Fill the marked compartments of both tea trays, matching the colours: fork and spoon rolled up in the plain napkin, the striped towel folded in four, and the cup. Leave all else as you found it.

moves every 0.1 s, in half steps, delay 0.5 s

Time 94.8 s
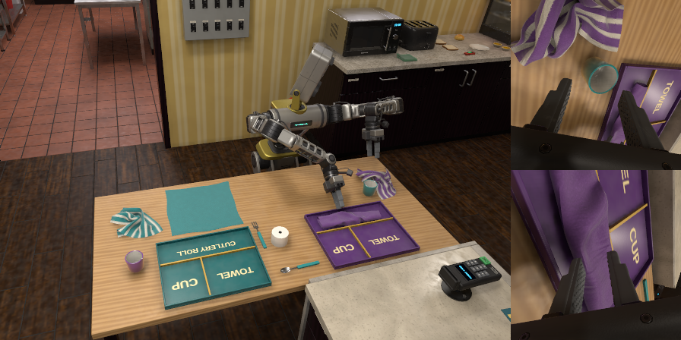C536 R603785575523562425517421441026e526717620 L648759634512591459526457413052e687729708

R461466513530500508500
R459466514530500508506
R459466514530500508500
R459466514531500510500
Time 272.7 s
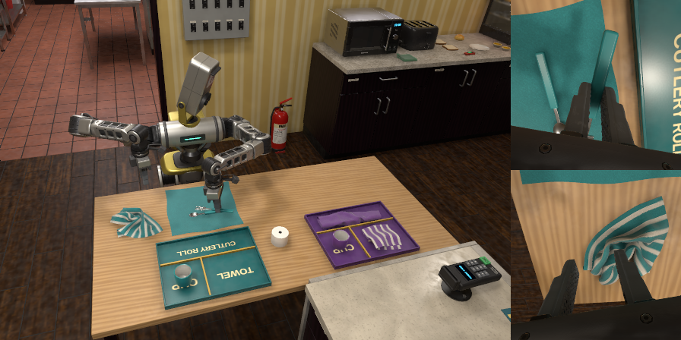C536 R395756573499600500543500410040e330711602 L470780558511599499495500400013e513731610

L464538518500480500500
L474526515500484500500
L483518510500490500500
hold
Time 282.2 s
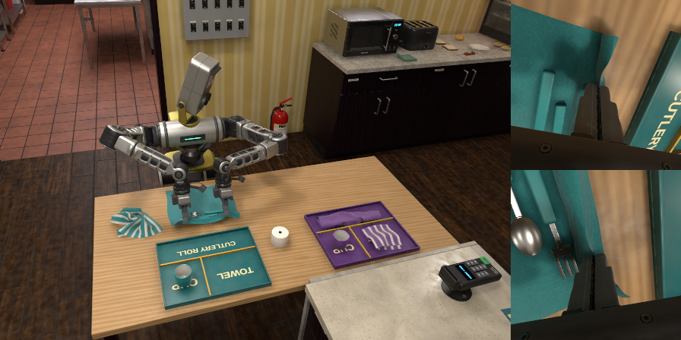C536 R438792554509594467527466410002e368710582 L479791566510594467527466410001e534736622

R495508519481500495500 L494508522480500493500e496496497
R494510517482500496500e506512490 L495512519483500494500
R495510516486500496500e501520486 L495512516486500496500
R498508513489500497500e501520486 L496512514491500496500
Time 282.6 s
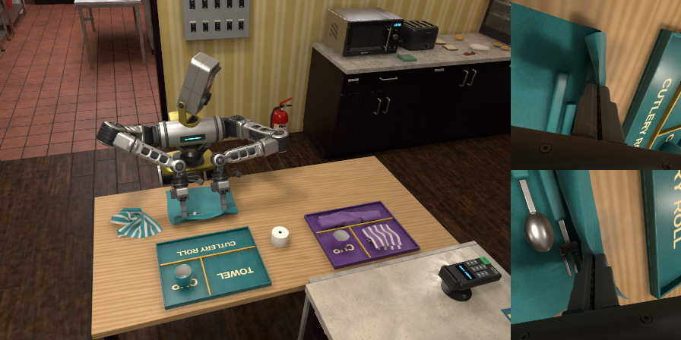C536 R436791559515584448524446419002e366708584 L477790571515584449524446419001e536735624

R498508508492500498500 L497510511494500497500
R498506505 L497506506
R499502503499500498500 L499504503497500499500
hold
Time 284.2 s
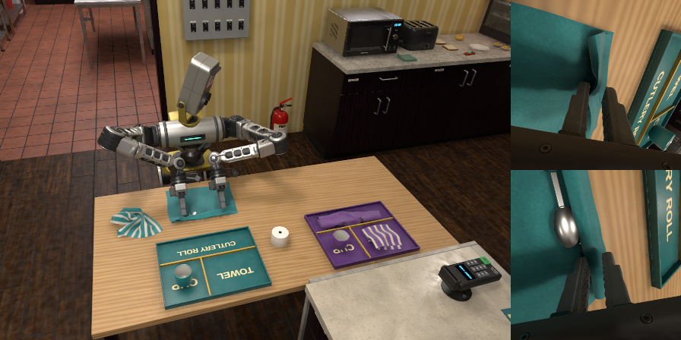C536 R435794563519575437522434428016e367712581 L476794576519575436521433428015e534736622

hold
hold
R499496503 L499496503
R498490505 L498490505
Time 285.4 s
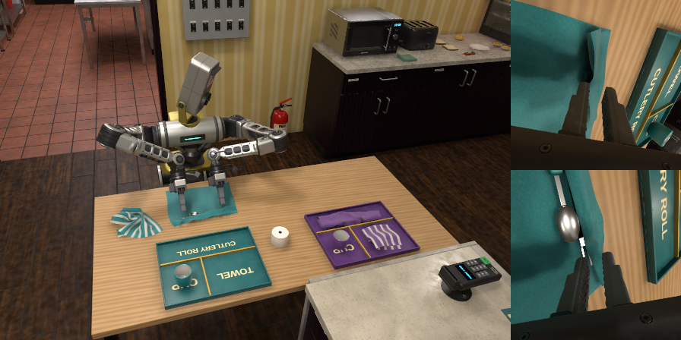C536 R433788569518577439522437426017e365709583 L474788581518577439522437426015e534733623

R481510564533500509500 L484510562533498509500
R478512563533500509500 L484512562533498509500
R478512563534500511500 L484512562533500509500
R481510564534500511500 L484510562533500509500
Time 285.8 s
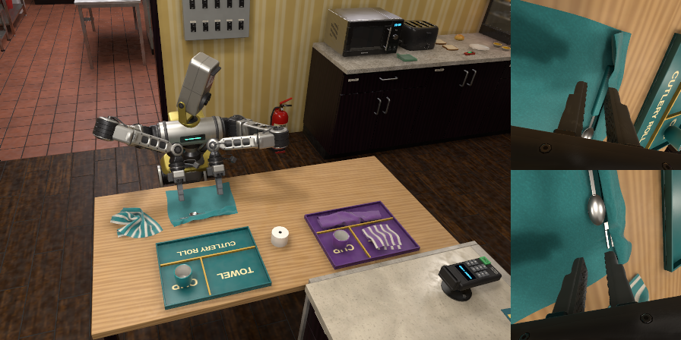C536 R430785581513588454525452416021e361704588 L470785593514588454525452416020e535730624

R481508561531500510500 L485508559531500510500
R483508555527500508503e495510496 L485508554528500509504e503508501
R487506542522500506500e496506497 L489506543522500506500
R491504525514500504500 L494502526514500504500
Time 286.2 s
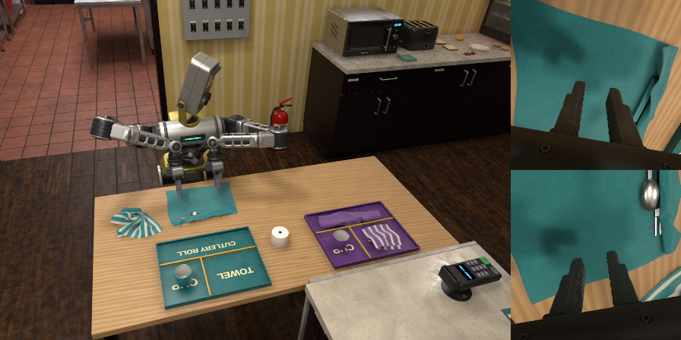C536 R424787596506598479528479406025e358706588 L466787608507598480528479406024e535732624

R495502512508500502500 L496502514508500502500
hold
hold
hold
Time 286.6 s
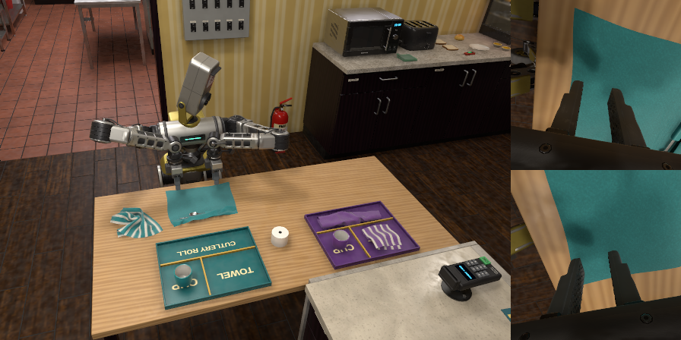C536 R421789607500600497529497404028e357708587 L464789618501600498529498404028e535734623

hold
hold
R500504500 L501504497
R500512500 L501512497
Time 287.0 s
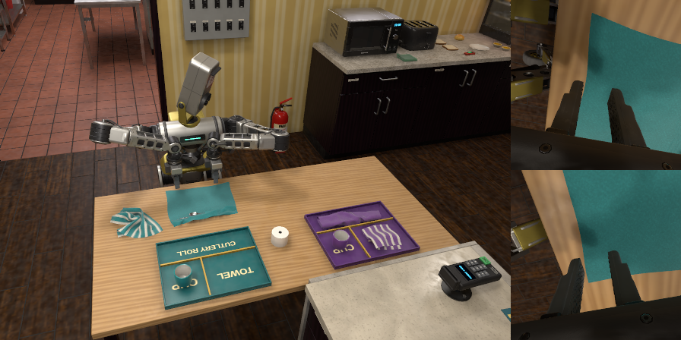C536 R421789608500600500529500404028e357708586 L463789620500600501529501404028e535734623

R502522499 L503520496
R501528497 L502528495
R501530497 L502532495498500501500
R501530497 L501530493
R502522499 L502522495
R502514499 L501514497
L500508500
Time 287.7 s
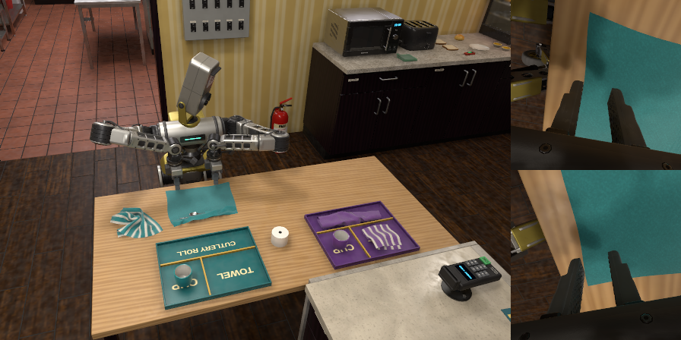C536 R421793607499600500529500404028e359710584 L464793619500600501529501404028e536737623

R499502498499500498500
hold
R500500500
hold
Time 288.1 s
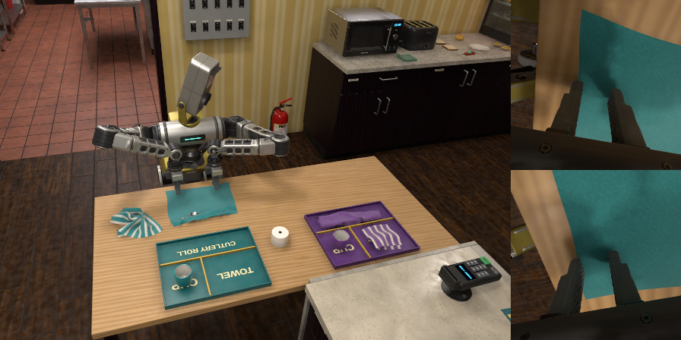C536 R421798607499600500529500404028e361712582 L464798618500600500529500404028e536740623

R500502500
R500504500 L500502500
R500504500 L500504500
R500506500 L500506500
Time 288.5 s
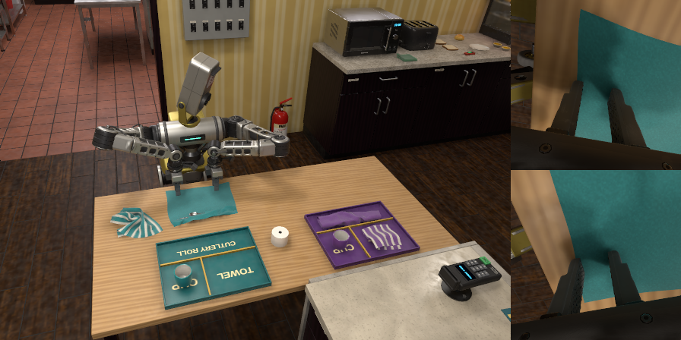C536 R421798607500600500529499404028e361713582 L464798618500600500529500404028e536740623

hold
R500506500500500500495 L500506500500500500495
R501506497 L501504497
R503506496500500500495 L502504495500500500495
R502504495500500500495 L503504494
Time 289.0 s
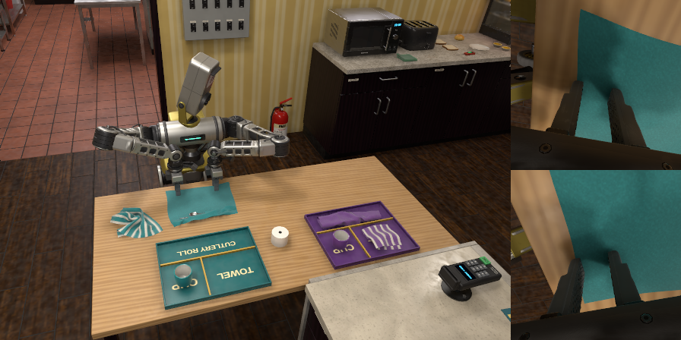C536 R421799607500600500529500404028e361713582 L464799618500600500529500404028e536740623

R501504493500500500495 L503504494500500500495
R501504493500500500495 L503504494
R501506493500500500495 L502504495499500498495
R501506493500500500496 L502504495
R501506493498500501497 L502504492500500500497
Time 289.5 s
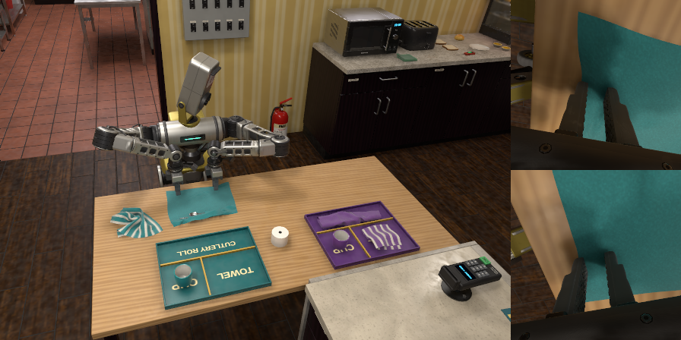C536 R421799607500600500529500404018e361713582 L464799617500600500529500404019e536741623

R501506493498500501497 L502504492
R502504495 L503504494500500500497
R500506496500502500497
hold
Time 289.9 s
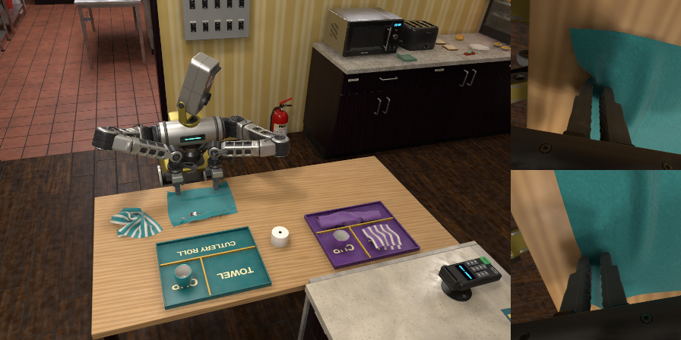C536 R422799605500600500529500404010e360713582 L464799616500600500528500404010e536741623

hold
L503504501501498497497
R499506498501500502497
L502504499500500500500
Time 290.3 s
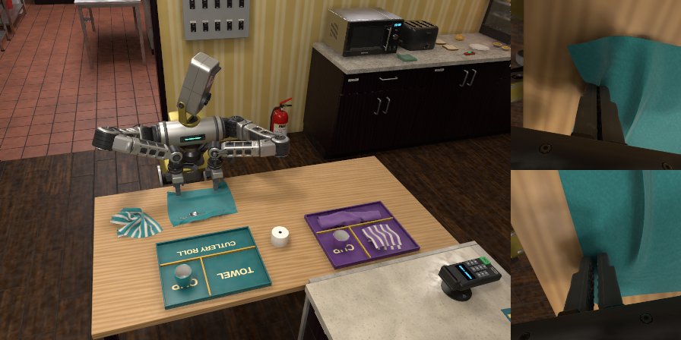C536 R422799605500600500529499404002e361713582 L464799615499600500528500404001e536741623

L502504499500500500504
R497506499500500500504
hold
L503504501
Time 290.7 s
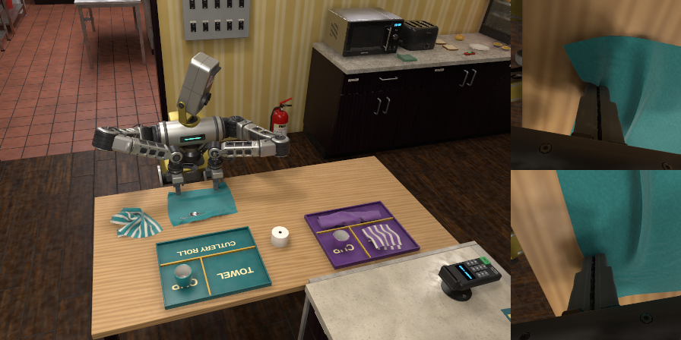C536 R422799604500600500528500404001e361713582 L464799615500600500529500404001e536741623

hold
hold
R498502497 L503502498
R500496496 L503496496
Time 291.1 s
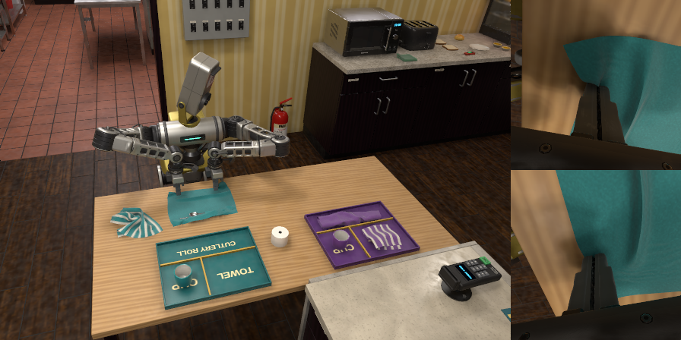C536 R422799604501600500529500404002e360714582 L464799615500600499529499404001e536741623

R502486492 L502486492502500499500
R505474488501500502500 L503476489
R508466477504500503500 L506468478504500500500
R511462466505500502500 L507462468
R513460458506500503500 L511460459507500501500
R514460451506500503500 L513462454508500502500
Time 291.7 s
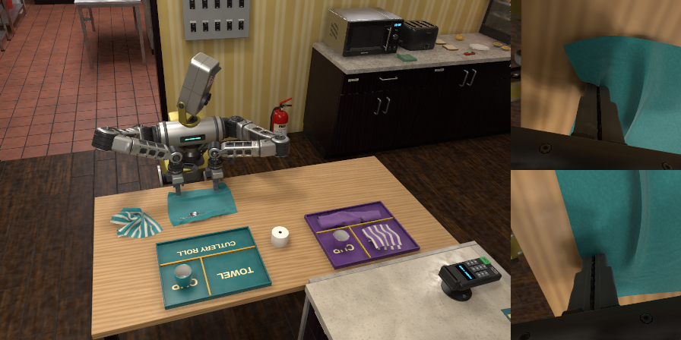C536 R422798604500600500529500404002e360713582 L464798614500600500529500404001e536740623

R515464446508500502500 L516466447508498502500
R517472440508500502500e512504493 L518472442508500502500
R518478435509500504500e522502490 L518478437508500502500
R521484431509500504500e527508487 L520484434508500502500
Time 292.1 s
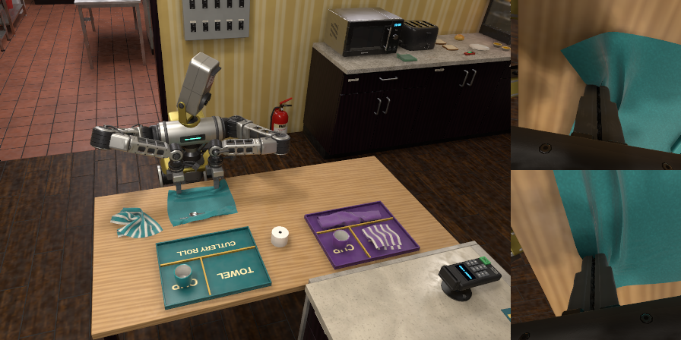C536 R425790598499600503528503404002e358713583 L466790609500600502529502404001e536737624

R520488429508500502500e531512485 L519488432510500501500
R520490429508500502500 L519488432508500502500
R519494432508500502500 L518494435508500502500
R519502436508500502500 L519502439508500502500
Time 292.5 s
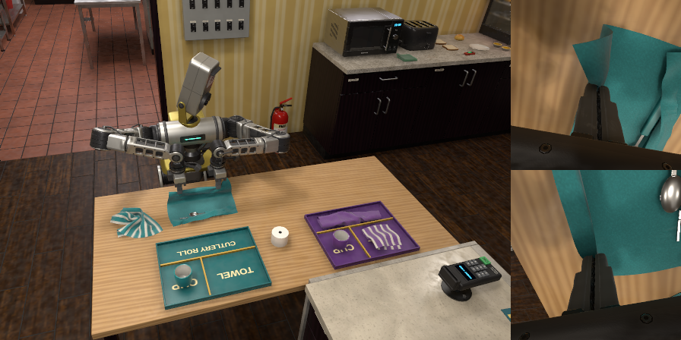C536 R429782584497599511528511405002e360714582 L470783595497599510529511405001e535736623

R519510439509500504500 L518510442508500502500
R517514440509500504500 L518514442508500502500
R516516443508500502500 L516516443510500501500
R515516446508500502500 L515516446510500501500e456504474
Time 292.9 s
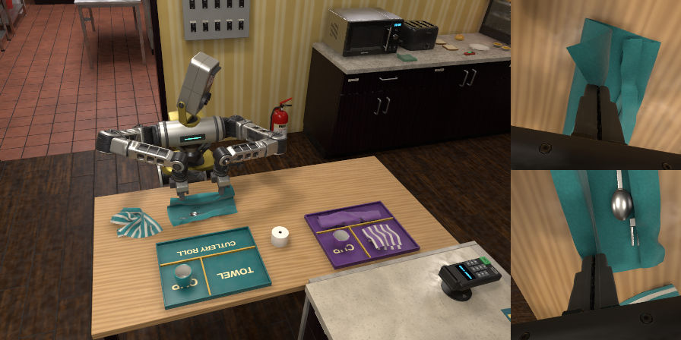C536 R433780569495598518528518406002e367717578 L474780581495598517528518406001e530737618

R515518448508500502500 L516516450508500502500e454500475
R515518453506500503500 L513516454505500502500
R511520459506500503500 L511518459505500502500
R509520463506500503500 L510520465507498501500
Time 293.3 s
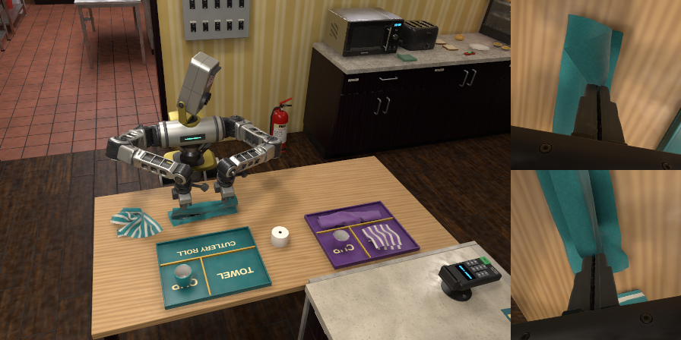C536 R437783556493597525528526407002e377723575 L478783568493597525528526407001e523739613

R508520466505500502500 L509520467505498502500
R510518469503500501500 L508518470504500500500
R509516475503500501500 L509514475
R505512481 L507512480500500500500
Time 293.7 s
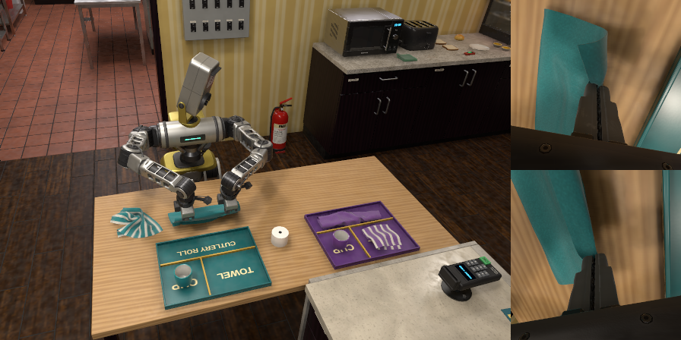C536 R440786547491595530527532409002e389730574 L481786559491595530527531409001e513740608

R504508486 L506508485500500500500
R502504492 L502504492
R500504496 L500502496
hold
